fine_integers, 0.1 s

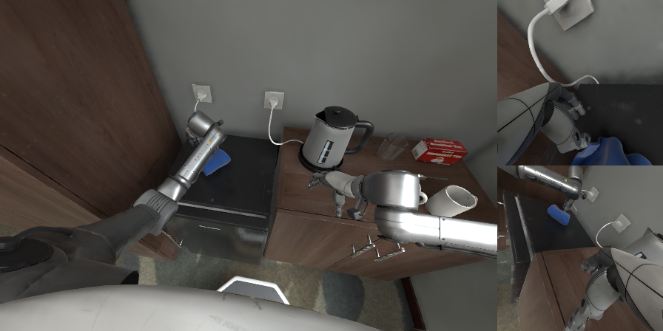R 452 -179 865, -2 -1 -100, 79 61 -2, 104, tips 9 -10 133, 25 112 135, 6 113 135, -11 113 131. L 716 349 761, -1 0 -100, -66 -75 1, 36, tips 14 -25 134, 25 -77 135, 6 -77 136, -11 -77 131. Base. Head 10 52. Camera 129 11 1414, 60 11 -79, 17 -99 0
45198,-17947,86514,-13830,-28073,336,10370,875,-1001,13306,2486,11228,13490,648,11271,13533,-1135,11312,13133,71626,34915,76125,29381,-10993,-62,3621,1430,-2452,13402,2494,-7665,13548,635,-7721,13561,-1139,-7714,13109,0,0,0,1705,9075

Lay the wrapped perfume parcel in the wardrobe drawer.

46258,-12630,86620,-13496,-28325,71,10370,877,-993,13308,2491,11221,13493,655,11266,13535,-1140,11305,13136,71401,35739,79309,29390,-10996,-24,3643,1447,-2460,13404,2497,-7655,13551,633,-7713,13564,-1136,-7717,13177,11,-25,0,1699,9074
